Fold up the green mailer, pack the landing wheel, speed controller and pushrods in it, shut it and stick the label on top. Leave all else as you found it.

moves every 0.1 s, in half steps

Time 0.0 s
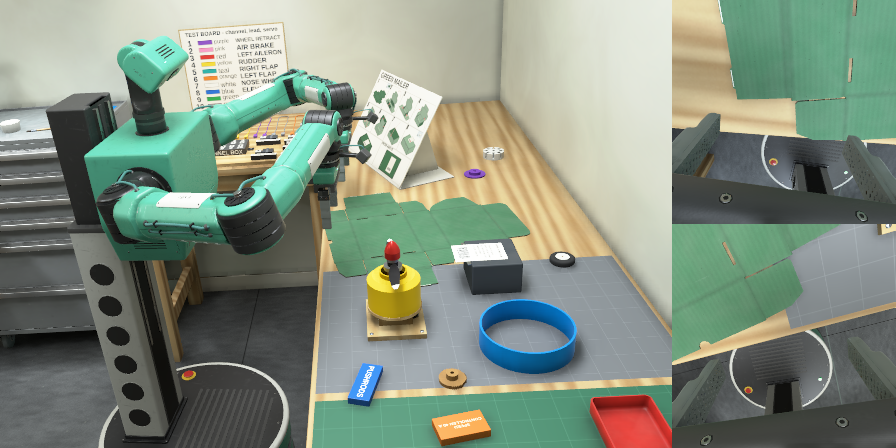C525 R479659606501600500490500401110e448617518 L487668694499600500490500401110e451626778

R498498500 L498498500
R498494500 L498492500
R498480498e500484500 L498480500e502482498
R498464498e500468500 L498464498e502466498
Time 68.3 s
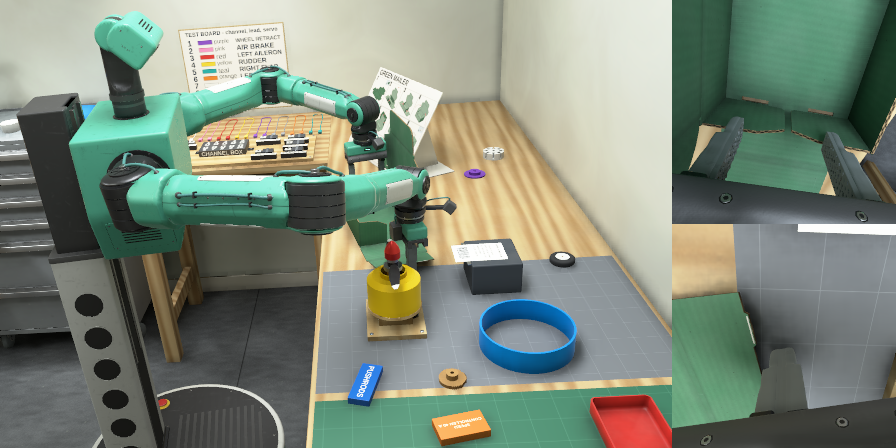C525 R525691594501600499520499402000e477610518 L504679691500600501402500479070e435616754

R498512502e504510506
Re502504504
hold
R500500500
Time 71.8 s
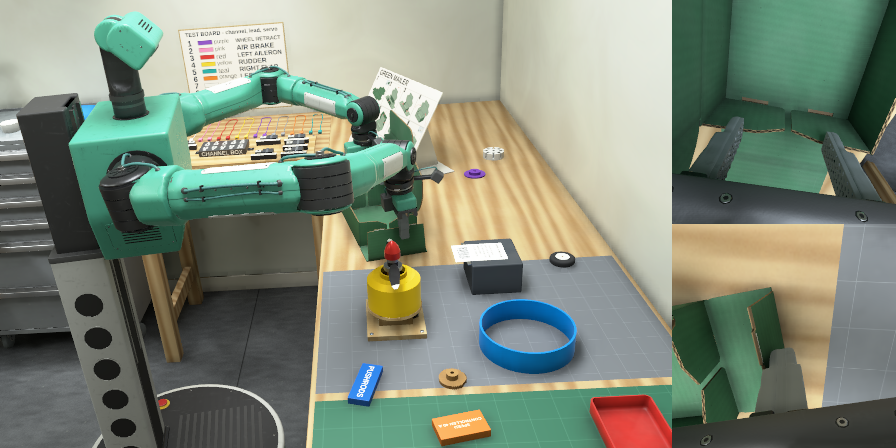C525 R523681617508599509521507402000e481607529 L504679691500600500402500479070e435616754

R510556495505502484500
R506538494
R500514500
hold
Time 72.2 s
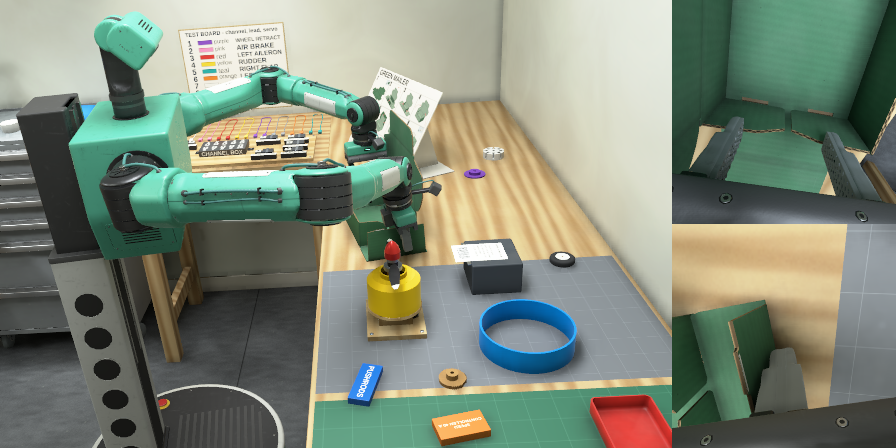C525 R525689616515598511520508402000e480610527 L504679691500600501402500479070e435616754

hold
R500490498500500496500
R500476498505502490500
R498460506513502487500
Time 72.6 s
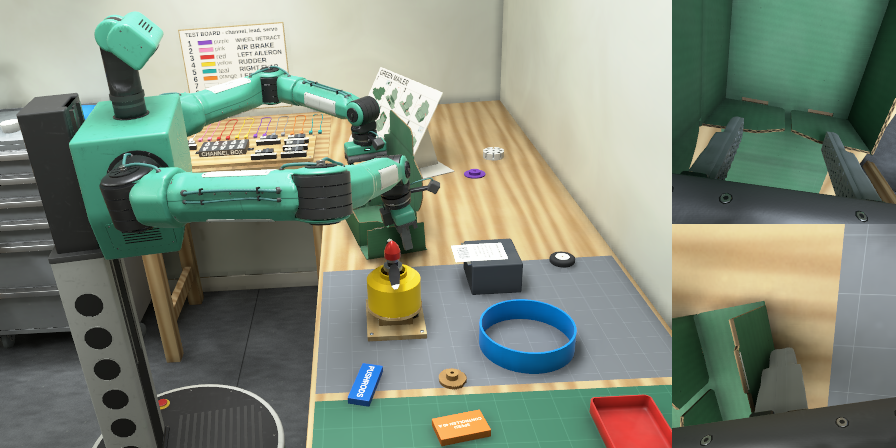C525 R525687616519597513520509402000e480609525 L504679691500600500402500479070e435616754

R495450518521502486500
R494452524525504486500
R494460528529504486520
R493470536529506484500e492506477
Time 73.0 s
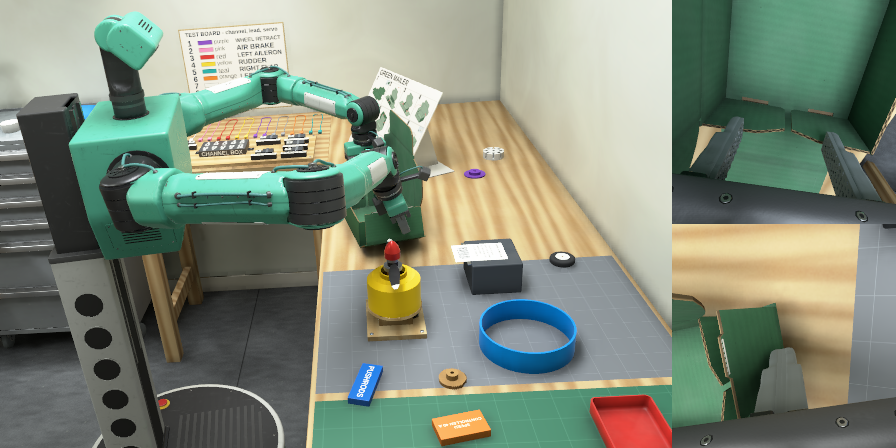C525 R524677620530591530520525405007e477608518 L504679691500600500402500479070e435616754

R491478545529506484526e497508490
R488490557529506486500
R485500561527508488500
R488504549523506490500 L494518500
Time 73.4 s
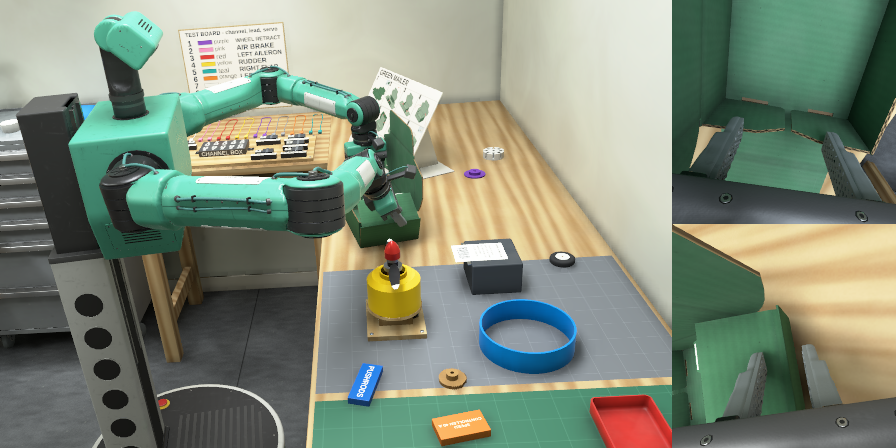C525 R521674632542578546518543411033e477612518 L504679691500600500402500479071e435616754

R492506533517504493500 L494516500
R492506523504502496500
R492506521490500497500
R495512520476500496500
